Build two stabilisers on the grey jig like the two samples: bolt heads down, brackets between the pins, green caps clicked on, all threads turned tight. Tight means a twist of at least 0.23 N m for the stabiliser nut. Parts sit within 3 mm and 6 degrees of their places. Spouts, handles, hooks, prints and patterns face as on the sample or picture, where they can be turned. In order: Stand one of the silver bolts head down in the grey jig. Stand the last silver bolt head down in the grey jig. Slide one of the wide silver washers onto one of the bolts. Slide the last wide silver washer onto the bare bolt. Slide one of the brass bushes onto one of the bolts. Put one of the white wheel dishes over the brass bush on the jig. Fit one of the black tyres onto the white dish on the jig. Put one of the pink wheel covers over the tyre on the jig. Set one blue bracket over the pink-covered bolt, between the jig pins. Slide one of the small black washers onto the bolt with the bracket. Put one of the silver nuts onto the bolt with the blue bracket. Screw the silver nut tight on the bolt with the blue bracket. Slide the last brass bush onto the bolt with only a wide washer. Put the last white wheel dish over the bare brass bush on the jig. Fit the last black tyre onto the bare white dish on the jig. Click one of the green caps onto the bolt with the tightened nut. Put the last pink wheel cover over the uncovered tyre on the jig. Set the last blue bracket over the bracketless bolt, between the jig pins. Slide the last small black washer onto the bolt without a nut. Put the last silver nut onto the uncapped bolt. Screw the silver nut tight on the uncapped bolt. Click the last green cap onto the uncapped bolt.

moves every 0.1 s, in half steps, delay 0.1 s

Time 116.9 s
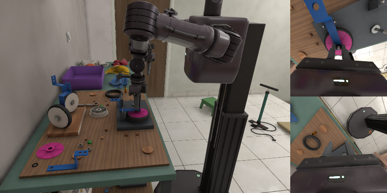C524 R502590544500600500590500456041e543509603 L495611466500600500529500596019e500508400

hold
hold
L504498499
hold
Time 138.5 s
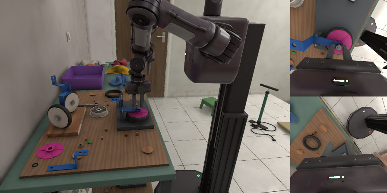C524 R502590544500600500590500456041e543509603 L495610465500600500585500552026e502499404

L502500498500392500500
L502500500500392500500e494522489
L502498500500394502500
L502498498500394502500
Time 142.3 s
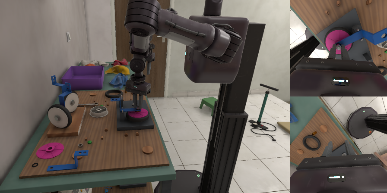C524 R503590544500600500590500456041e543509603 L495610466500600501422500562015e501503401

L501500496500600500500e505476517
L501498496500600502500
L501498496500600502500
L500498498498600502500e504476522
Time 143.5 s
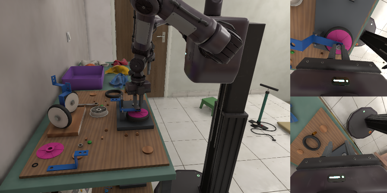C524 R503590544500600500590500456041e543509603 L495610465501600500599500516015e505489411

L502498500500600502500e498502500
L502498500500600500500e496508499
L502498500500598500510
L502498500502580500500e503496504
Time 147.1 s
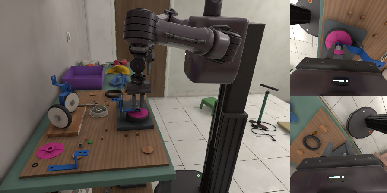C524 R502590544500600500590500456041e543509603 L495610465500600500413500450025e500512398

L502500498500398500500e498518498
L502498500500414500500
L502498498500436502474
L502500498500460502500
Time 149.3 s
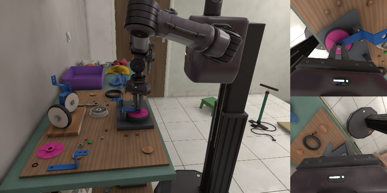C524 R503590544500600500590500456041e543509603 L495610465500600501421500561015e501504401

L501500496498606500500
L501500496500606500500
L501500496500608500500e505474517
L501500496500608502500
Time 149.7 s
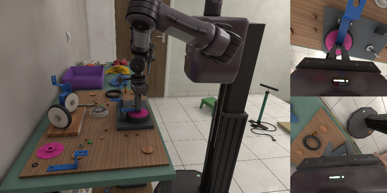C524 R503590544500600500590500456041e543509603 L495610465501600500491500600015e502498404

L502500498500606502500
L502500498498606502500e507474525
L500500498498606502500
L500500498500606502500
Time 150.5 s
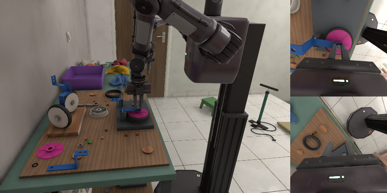C524 R503590544500600500590500456041e543509603 L495610465501600500600499503015e505490411

L500500498500606502500
L500500498500602500510e498502500
L502500498500586502500
L502500498500564502500
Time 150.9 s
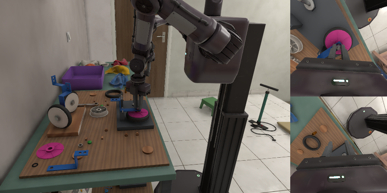C524 R503590544500600500590500456041e543509603 L495610465501600500578499438015e505490411

L502498500500536500500
L502498500500512500500
hold
hold
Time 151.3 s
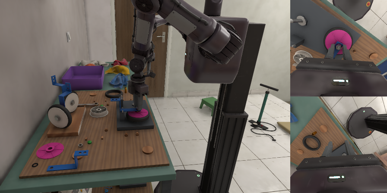C524 R502590544500600500590500456041e543509603 L495610465500600500556500417025e506488412

hold
hold
L502498500500470500500
L504498499500438500500
L504500497500416500500
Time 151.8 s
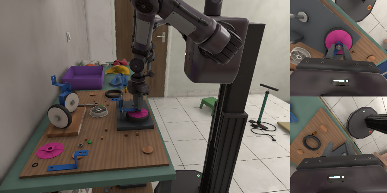C524 R502590544500600500590500456041e543509603 L495610465500600499573499432025e505490411

L502500498500402502500
L502500498500396502500
L502498498500394500500
L502498498500394500500
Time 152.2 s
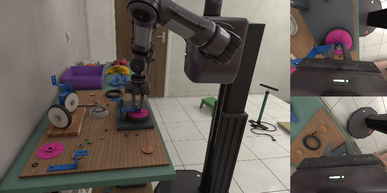C524 R502590544500600500590500456041e543509603 L495610465500600499600500503025e503496406

L502500500500394500500e493522487
L504500499500394502500
L504498499500394502500
L504500497500394500500
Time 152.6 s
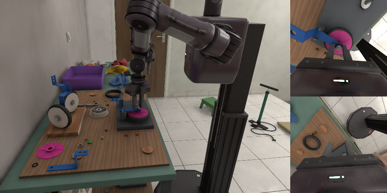C524 R502590544500600500590500456041e543509603 L495610465500600500566500575025e501502402

L501500496500394500500e494524491
L502500498500394500500
L502500500500394500500
L502498498500394500500e497524494
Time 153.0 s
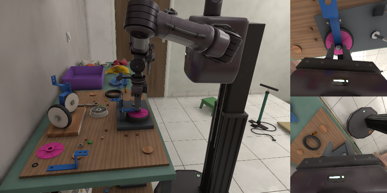C524 R502590544500600500590500456041e543509603 L495610465501600500491500600025e500508400

L502498498500394502500
L502500500500394502500
L502500498500394500500e497520494
L502498498500394500500e498510500
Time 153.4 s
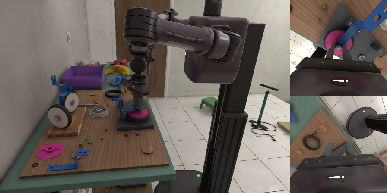C524 R502590544500600500590500456041e543509603 L495610465500600500422500562025e500512398

L504498499500394500500e500496500
L504500499500394500500
L502500498500396500500e499506496
L502500498500394500500e500492502
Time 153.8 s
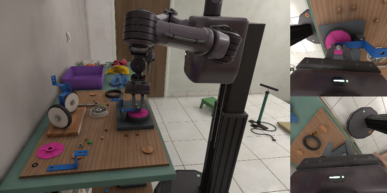C524 R502590544500600500590500456041e543509603 L495610465500600500400500496025e500513398

L502498498500394500500
L504498499500394500500e498512498
L502498498500396500500
L502500498500414500500
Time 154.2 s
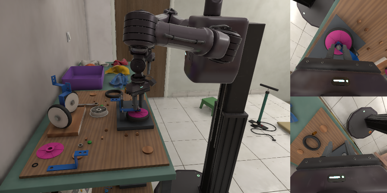C524 R502590544500600500590500456041e543509603 L495610465500600500441500419025e500514397

L502500498500436500474
L502498498500460502500
L502498500500478502500
L504500499
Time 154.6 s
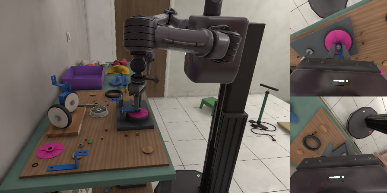C524 R502590544500600500590500456041e543509603 L495610465500600500473500404016e499517396

hold
hold
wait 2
L502500498502528498500e502488500
L502500498502560498500
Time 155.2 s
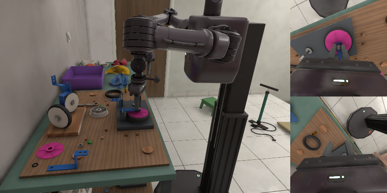C524 R502590544500600500590500456041e543509603 L495610465500600500470500405016e500516397

L504500497500582500500
L504500497500596500500
L504500497500600500500e501478508
L504500497500602500500
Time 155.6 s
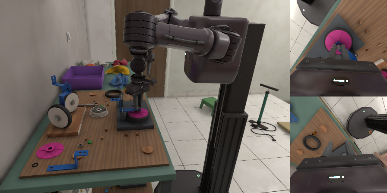C524 R502590544500600500590500456041e543509603 L495610465500600500418500442016e500512398

L504500497500604500500
L502500498500604500500e502476512
L502500498498602500500
L502500498498604500500
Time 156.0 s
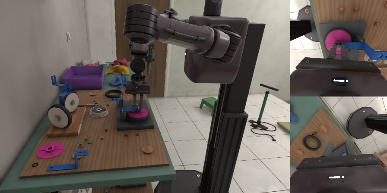C524 R502590544500600500590500456041e543509603 L495610465500600501402500517016e501507400

L501500496498604500500
L501500496500602500500e505474513
L501500496500602500500
L501500496498604500500
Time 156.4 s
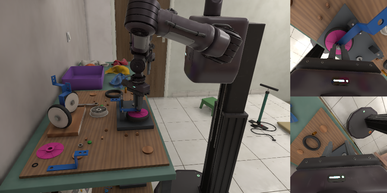C524 R503590544500600500590500456041e543509603 L495610466501600501443500582016e502502402

L501500496498604502500
L501500496498602502500e504476520
L501500496498602500500
L499500496500604500500
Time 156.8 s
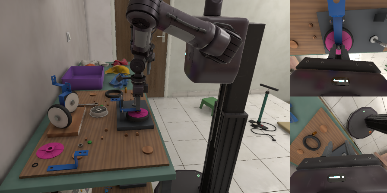C524 R503590544500600500590500456041e543509603 L495610465500600500518500598016e503497405

L499500496500604502500e508474523
L500500498500604502500
L500500498498602502500
L500500498500602502500
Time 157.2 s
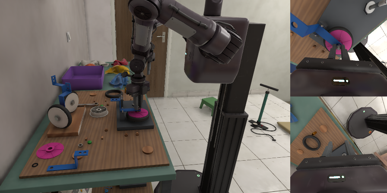C524 R503590544500600500590500456041e543509603 L495611465501600500583499556016e504492409

L500500498500604502500e501494508
L500500498500604502500
L500500498500602502500e498502502
L500500498500598502500
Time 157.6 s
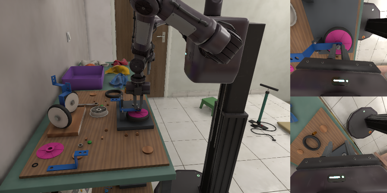C524 R502590544500600500590500456041e543509603 L495611465501600500598499481016e505490411

L500500500500578502500
L502500500500554502500e498504500
L502500500500542500500e492518489
L502500500500542500500
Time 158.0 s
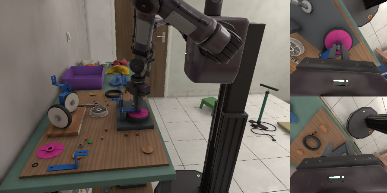C524 R503590544500600500590500456041e543509603 L495611465500600499575499434016e505491410

L502500500502542500500
L502500500502538500500
L502500500500526500500
hold
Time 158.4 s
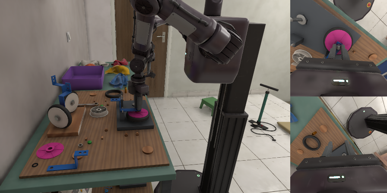C524 R503590544500600500590500456041e543509603 L495611465500600500555500417016e505490411

hold
L502500500500492500510
L502500500500484500500
L502500500502488500500
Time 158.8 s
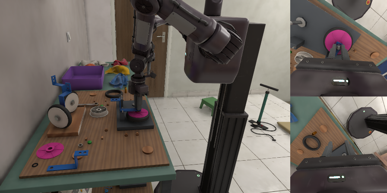C524 R502590544500600500590500456041e543509603 L495611465500600499556499417016e505490411

hold
L502500498
hold
hold
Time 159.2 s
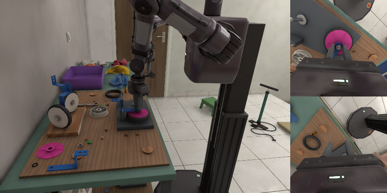C524 R502590544500600500590500456041e543509603 L495611465500600500559500419026e505490411

hold
R500500500 L502494498
R496504503500500500485 L502488498
R483514509500502500500 L503474495500496500500
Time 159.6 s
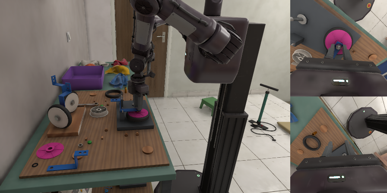C524 R502591544500600500590500456041e543510603 L495610465500600500559500419026e505489410

R468524516500506500500 L504462491500490500500
R450538526500508500500 L505460475500470500500
R437550534500508502500 L508466458500448500500
R428558540500508502500 L510470443500430500500
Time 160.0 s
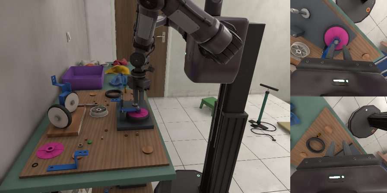C524 R491599550500600499587499451026e539512602 L496602460500600500576500435026e510486402

R424560541500510502500e460504481 L512474435500418500500e532496433
R432554537502510502500 L513478430500414500500e530518423
R441544534502508502500 L513482428500412500500e530536413
R456534525500506502500e471516487 L513484428500410500500e534546412
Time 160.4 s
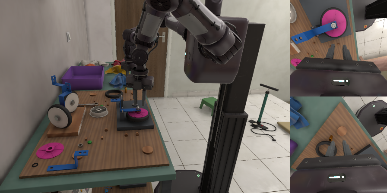C524 R476612559501600500584500445026e531513598 L498597446500600501600500494026e517489383

R472522515e482522493 L515486428498412500500e540540423
R487512509e489516496 L515486430498412500500e547528434
R494502503 L514484432500412500500e554522441
R498498500500502500500 L514486432500412500500e557524446
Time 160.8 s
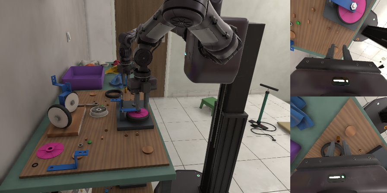C524 R471615561500600500583500444026e529516597 L501593430500600500581500559026e529497367

L512486433500416500500e557528455
L511488439498424498500
L510490447498434498500
L509492462500450500500
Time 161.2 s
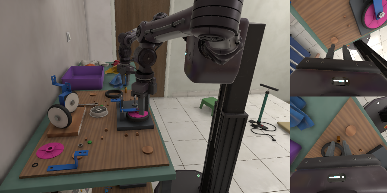C524 R471615561500600500583500444026e528516597 L503591417501600500535500594026e541503357

L505492475500464500500
L505496485498480500500
L502498491498492500500
hold
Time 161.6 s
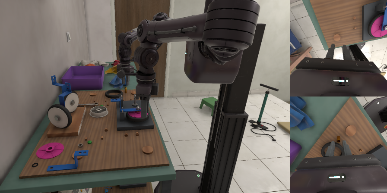C524 R471615561500600500583500444026e528516597 L503590413500600500517500599026e545506354

hold
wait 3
L502498502
hold
hold
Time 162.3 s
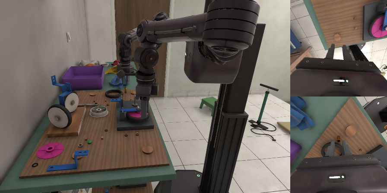C524 R471615561500600500583500444026e528516597 L503590413500600500517500599026e545506354

hold
R504504499
R504508499
R502520498
R500530498
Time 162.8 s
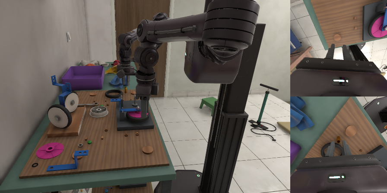C524 R471617561500600500582500443026e528517597 L503590413500600500517500599026e545506354

R502534500e489526496
R502530500
R504520499
R502508500
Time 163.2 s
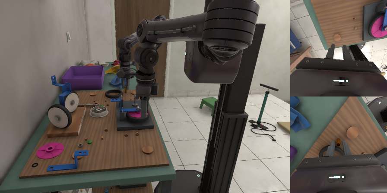C524 R471624561500600500582500443026e526521597 L503590413500600500517500599026e545506354

R502502500
R502500500
hold
R502498500500500502484
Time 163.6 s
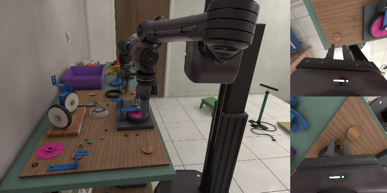C524 R471625561500600500583500444026e526521596 L503590413500600500517500599026e545506354

hold
hold
hold
hold
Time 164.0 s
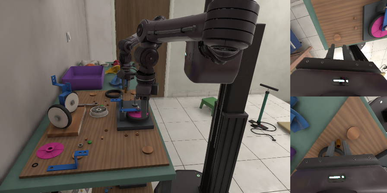C524 R471625561500600500582500443015e527521597 L503590413500600500517500599026e545506354

hold
hold
R502498500500500500495
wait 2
R504498497
R506494489
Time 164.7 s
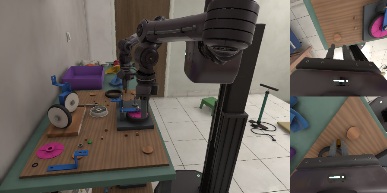C524 R471625560500600500582500443014e527521597 L503590413500600500517500599026e545506354

R511484470
R517474450
R524462424
R529452405
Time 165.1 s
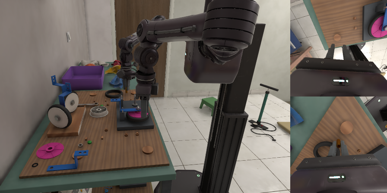C524 R474619550499600500582501443014e525520595 L503590413500600500517500599026e545506354

R531448392e458474463
R534446388e452470452
R534444388e451466444
R534448392e454454438
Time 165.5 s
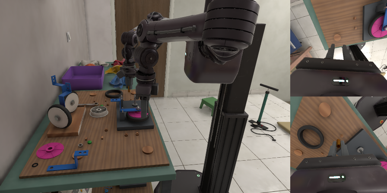C524 R481608525499600500583501444014e515513586 L503590413500600500517500599026e545506354

R532452400498500498500e461444432 L502498502
R528458413e469450433
R522466435
R516476454
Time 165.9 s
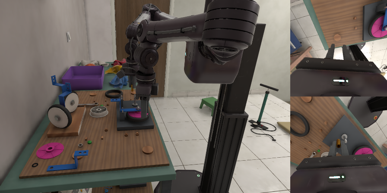C524 R487598506500600500583500444014e508503572 L503590412500600500517500599026e545506354

R510486476
R504494491
hold
hold
